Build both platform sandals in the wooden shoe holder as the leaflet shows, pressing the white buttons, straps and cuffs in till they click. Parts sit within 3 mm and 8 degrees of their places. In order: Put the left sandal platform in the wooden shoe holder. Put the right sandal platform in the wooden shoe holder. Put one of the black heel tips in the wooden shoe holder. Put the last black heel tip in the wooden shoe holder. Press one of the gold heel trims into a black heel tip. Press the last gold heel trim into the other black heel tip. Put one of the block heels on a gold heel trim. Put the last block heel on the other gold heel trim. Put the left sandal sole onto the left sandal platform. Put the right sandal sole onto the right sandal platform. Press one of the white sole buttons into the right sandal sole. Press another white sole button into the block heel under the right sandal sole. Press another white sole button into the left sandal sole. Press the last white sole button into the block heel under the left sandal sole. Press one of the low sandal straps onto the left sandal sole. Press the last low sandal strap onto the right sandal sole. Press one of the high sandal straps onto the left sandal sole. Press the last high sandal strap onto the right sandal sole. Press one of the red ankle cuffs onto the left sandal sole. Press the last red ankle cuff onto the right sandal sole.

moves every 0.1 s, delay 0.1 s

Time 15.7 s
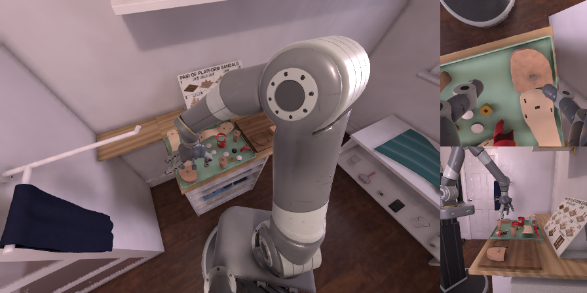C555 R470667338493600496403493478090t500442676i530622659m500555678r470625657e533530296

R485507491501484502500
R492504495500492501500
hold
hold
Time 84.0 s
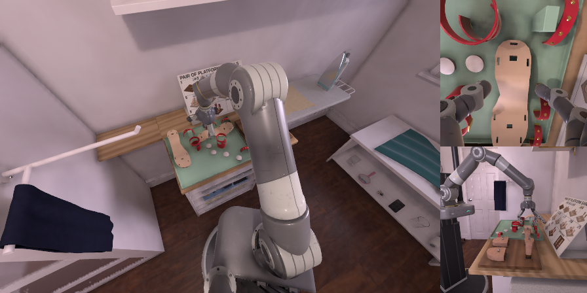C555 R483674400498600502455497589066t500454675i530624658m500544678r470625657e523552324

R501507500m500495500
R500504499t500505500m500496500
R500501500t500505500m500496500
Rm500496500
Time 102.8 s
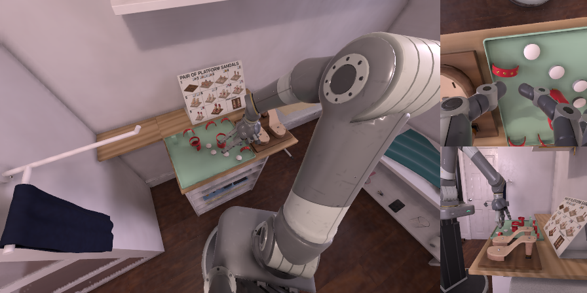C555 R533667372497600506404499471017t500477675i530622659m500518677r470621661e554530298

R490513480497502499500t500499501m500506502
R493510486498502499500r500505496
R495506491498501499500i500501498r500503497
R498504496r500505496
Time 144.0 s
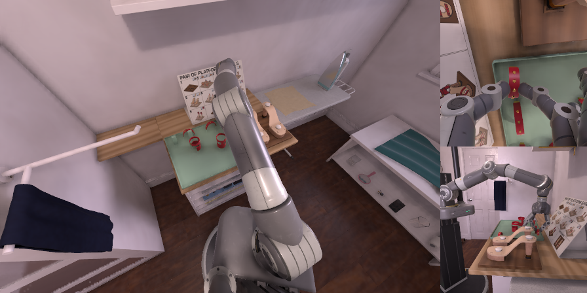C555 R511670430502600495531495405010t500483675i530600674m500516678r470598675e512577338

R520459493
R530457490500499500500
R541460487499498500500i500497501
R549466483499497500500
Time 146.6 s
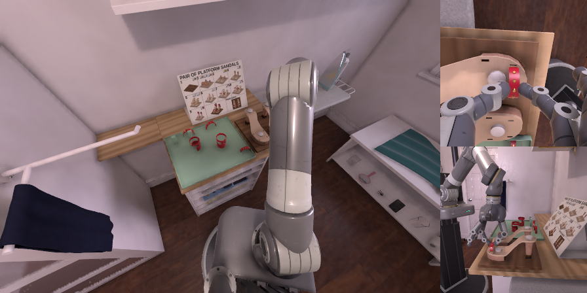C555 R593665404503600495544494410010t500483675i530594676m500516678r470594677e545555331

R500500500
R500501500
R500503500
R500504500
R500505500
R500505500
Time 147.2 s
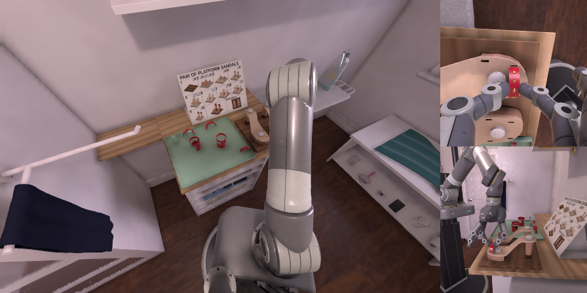C555 R593667404503600495544494410010t500483675i530594676m500516678r470594677e545555331

hold
R500501500
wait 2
Rt500506498m500490496
Rt500499500m500499500
Rt500498500m500501500
Rt500497500m500502500
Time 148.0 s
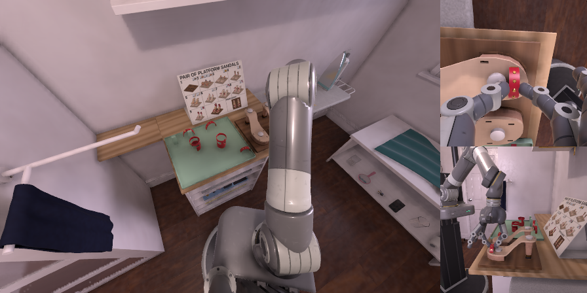C555 R593668404503600495544494410013t500481676i530594676m500518678r470594677e545556332

Rt500497500m500504500
Rt500497500
Rt500497500i500506497r500506497
Ri500516491r500517491
Ri500517491r500523486
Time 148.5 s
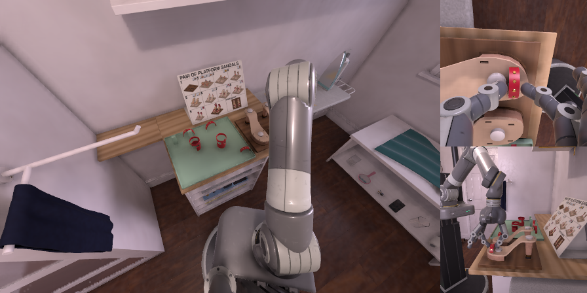C555 R593668404503600495544494410020t500478676i530595676m500521678r470595676e545556332

R500499500t500499500i500516490r500518488
R500496499501500500500i500514490r500514490
R500493499502500501500i500512491r500509493
R500491498503500502500t500505500i500509493m500494500r500506495
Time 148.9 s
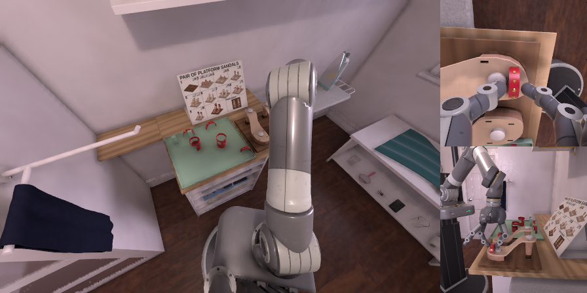C555 R593667404503600495544494410022t500477676i530616664m500521678r470618662e545555331

R501490498504500502500
R501492499t500505500
Rt500505500m500494500r500501499
R500501500t500505500m500494500
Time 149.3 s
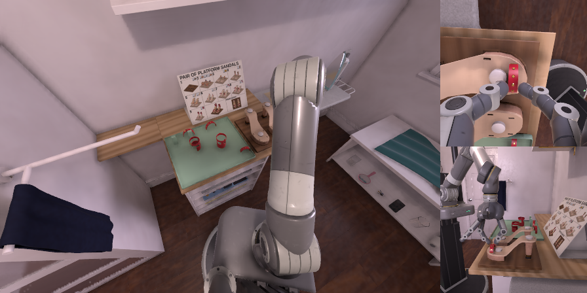C555 R593663403500600500544500410012t500481676i530623658m500516678r470624657e546551328

R500503500t500505500m500494500
R500505499t500505500m500494500
R500506499t500505500
R500507500t500505500m500497500
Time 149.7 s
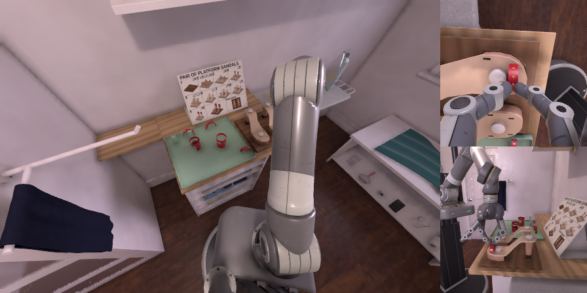C555 R593664403501600500544499410000t500486676i530623658m500510678r470625657e546552328

R499510501t500505498i500500499m500492497r500498502
R499512501500500501500t500509495i500497503m500485493r500493506
R499514500t500513494i500493506m500479490
R499514501i500492506r500492506
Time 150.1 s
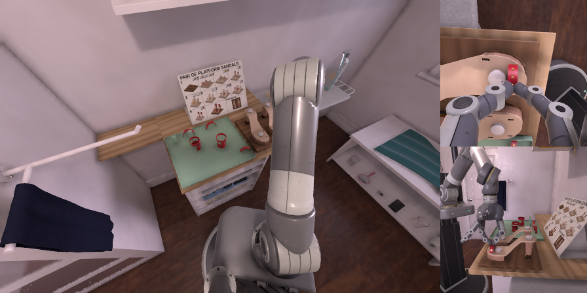C555 R594665404500600500544500410000t500488676i530620661m500509678r470623659e546552329

Ri500492506r500492506
R499510501t500508497i500496503m500482493r500495503
R499504501t500501499i500504497m500493497r500503498
R499499501t500493501i500510492m500505500r500510492
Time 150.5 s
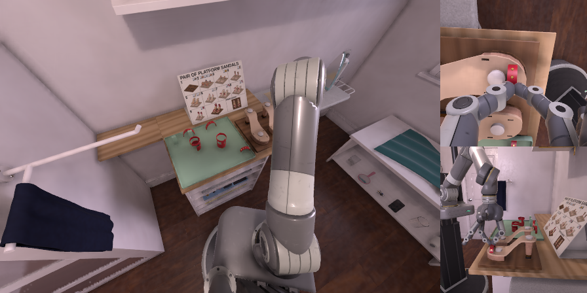C555 R594665404500600501544501410000t500490674i530612667m500509677r470613666e546552329

R499494501t500490501m500510500r500511491
R499491501i500508493m500509501
hold
hold
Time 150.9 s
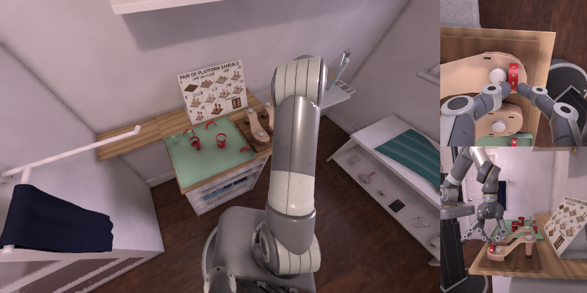C555 R593663403500600500544500410010t500482675i530622660m500516677r470623658e546551327

hold
hold
R492500496500501500500t500494500m500506500
R482501491500502500500
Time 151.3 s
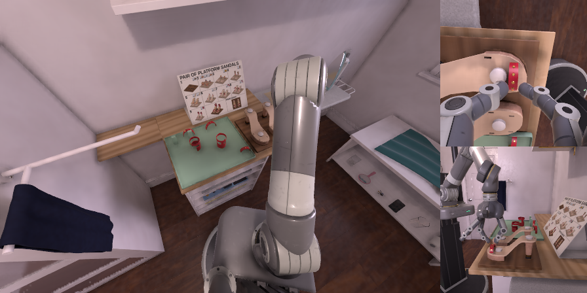C555 R593662403500600500544500410014t500480676i530624657m500518678r470625657e546551327

R468501483499504499500e483486485
R456502477498506499500
R447503473498506499500
R443505471498506499500
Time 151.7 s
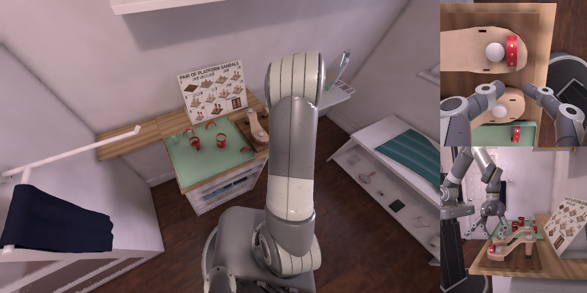C555 R580663396500600499539499408025t500475676i530624657m500523678r470625657e539545321

R442508470498507500500
R444509470498507500500
R447510472498506500500
R452510475498505500500
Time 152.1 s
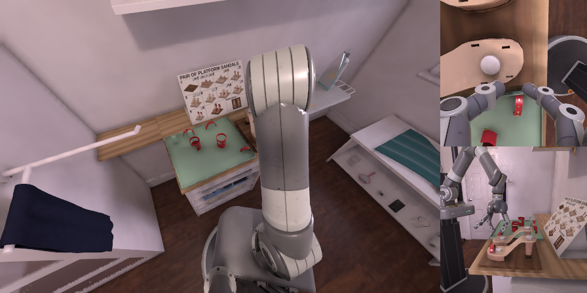C555 R555666383501600497529497404026t500474676i530624657m500523678r470625657e527539310

R466508482498504500500
R480506490
R491503496499501500500
R498501499
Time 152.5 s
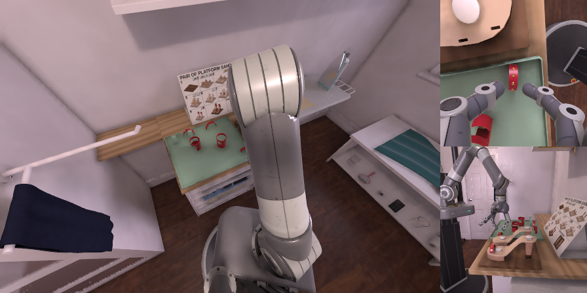C555 R539670374501600495523495403026t500474676i530624657m500523678r470625657e520537304

hold
hold
R500506500
R500511500500499500500
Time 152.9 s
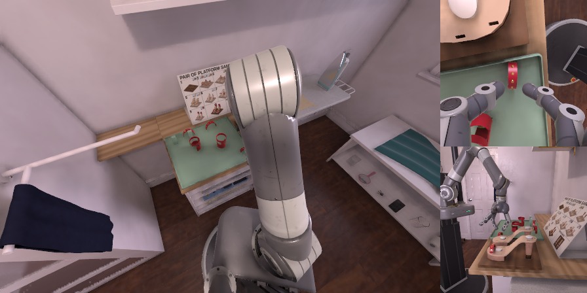C555 R538670374501600495522495403026t500474676i530624657m500523678r470625657e519537304

R500513500
R501513500t500504500m500496500
R501510500m500495500
R500506500t500504500m500495500
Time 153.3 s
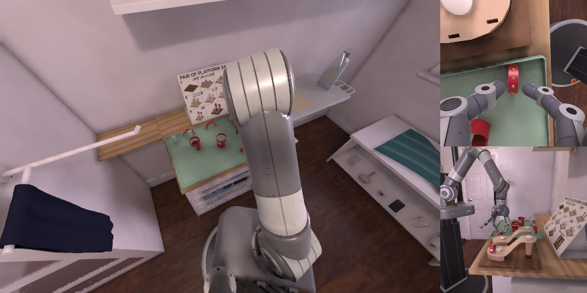C555 R538676374501600495523494403025t500475676i530624657m500523678r470625657e518540307

Rt500504500m500495500
Rt500504500m500495500
Rt500504500m500495500
Rt500501500m500498499
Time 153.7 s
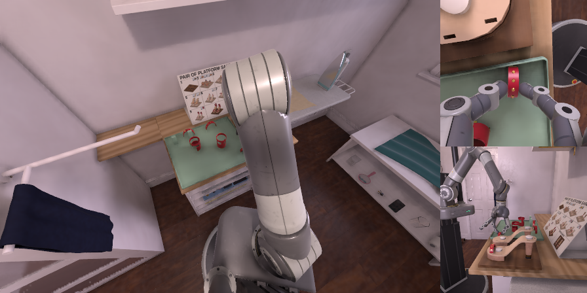C555 R538677374501600495523495403014t500480676i530624657m500517678r470625657e518540308

Rt500504498i500497502m500492496r500497503
Rt500509496i500493506m500485493r500494505
R500498500t500512495i500492506m500482492r500493506
R500495500i500492506r500492506
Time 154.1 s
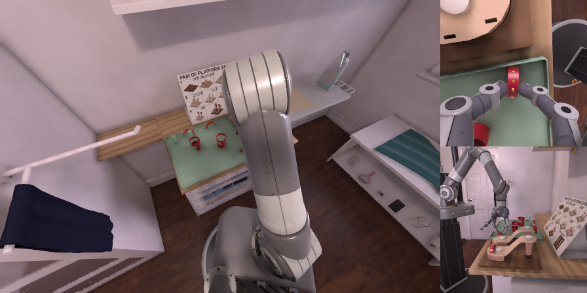C555 R538677374501600495523495403012t500481675i530621660m500515677r470622659e518540308

R500490500i500492506r500492506
R500487500i500492505r500492506
R501487500i500492505r500492505
R500490500i500492505r500492505
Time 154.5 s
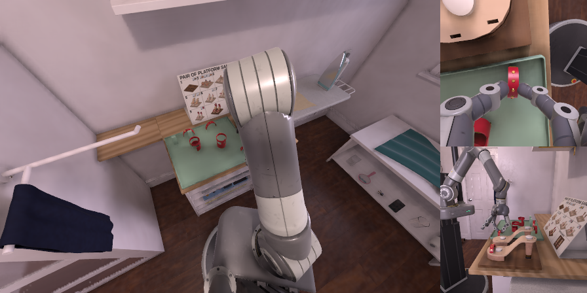C555 R538673374501600495523495403011t500481675i530611667m500515677r470613666e519539306

R500494500i500492505r500492505
Ri500492505r500492505
Ri500491504r500492504
Rr500493503
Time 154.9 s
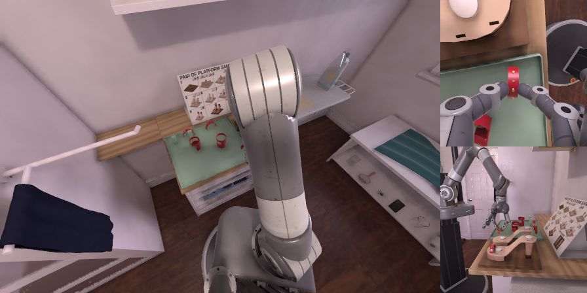C555 R538670374501600495523495403011t500481675i530602673m500515677r470603672e519537304

R501499500500499500500
R507492503500498500500i500498501r500497502
R515484508500497500500
R528482516500494500500
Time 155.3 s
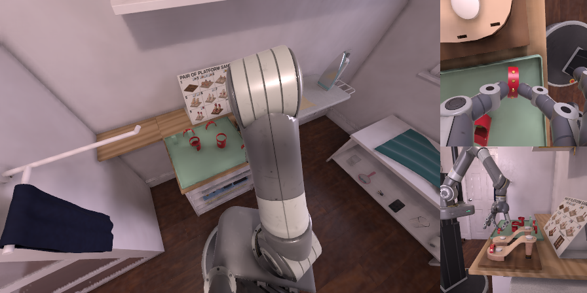C555 R540669375502600495525495403011t500481675i530595676m500515677r470596675e520537304

R540484522500491501500
R545492525499489501500
R543499524499490500500
R531506517500493500500
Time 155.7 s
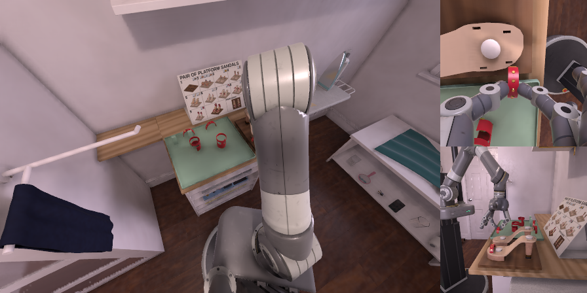C555 R555662384501600495537494407011t500481675i530594676m500515677r470595677e527539310

R517509510501496500500
R508506504
hold
hold
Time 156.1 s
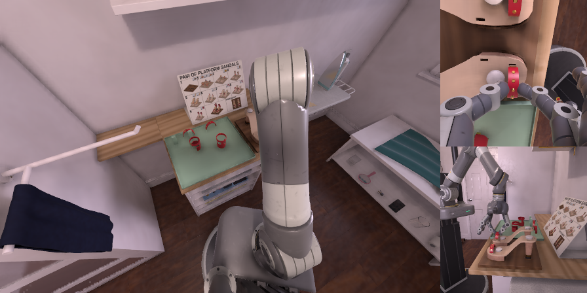C555 R565665389502600494544494410011t500481675i530594676m500515677r470595677e531543316

hold
hold
R500501500
R500502500500499500500
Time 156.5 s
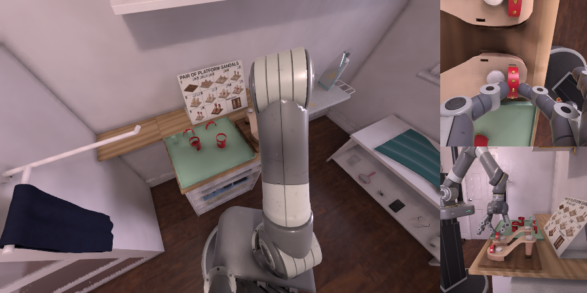C555 R565665389502600495543495410011t500481675i530594676m500515677r470595677e531542316

R500503500
R500504500
R500505500
R500505500
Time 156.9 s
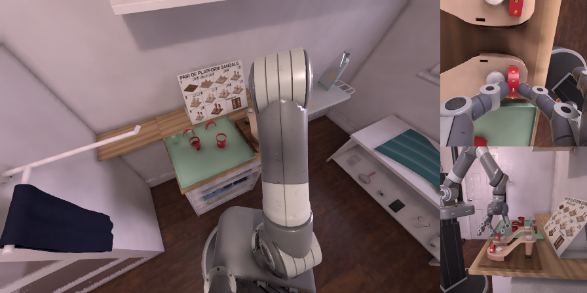C555 R565667389502600495544494411011t500481675i530594676m500515677r470595677e531543317

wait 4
Rt500506498m500491497
Rt500499500m500499500
Rt500498500m500501500
Rt500497500m500503500
hold
Rt500498500
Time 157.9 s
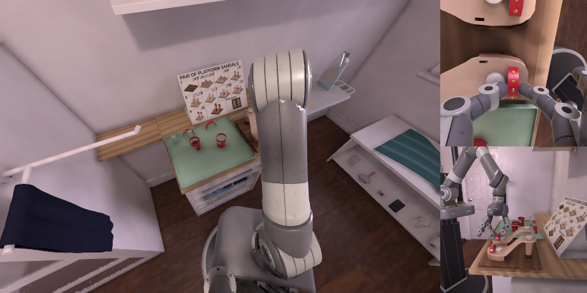C555 R565668389502600495544495410016t500479675i530594676m500518678r470595677e531543317

Rt500499500i500509496m500502500r500508496
Ri500519490m500503500r500517491
Rt500499500i500520489r500521487
R500499500i500516489r500518487
R500497499501500500500i500512491r500510492
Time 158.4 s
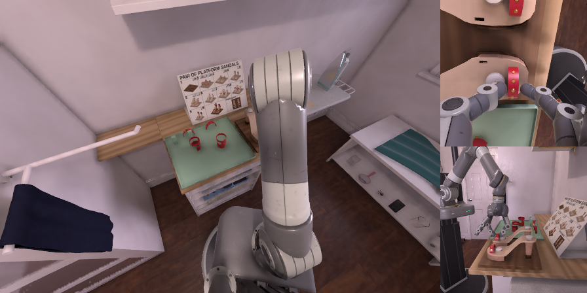C555 R565668389502600495544495410020t500477675i530611668m500521678r470611668e531543317

R500493499502500501500i500509492r500509493
R500491499503500501500t500504500i500507494m500496500r500509492
R500490499503500501500
R500492499502500501500m500496500
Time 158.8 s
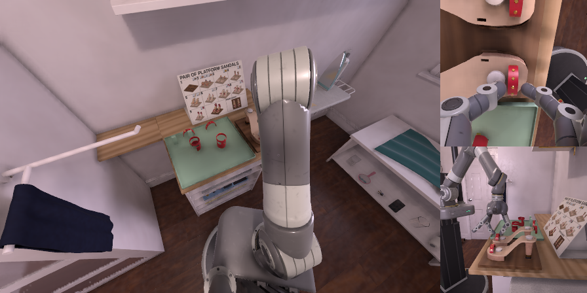C555 R565665389501600498544497410020t500477675i530621660m500521678r470621660e531541315

R500496500t500504500m500496500
R500500500m500496500
R500503500t500504500m500496500
R500505500t500504500m500496500
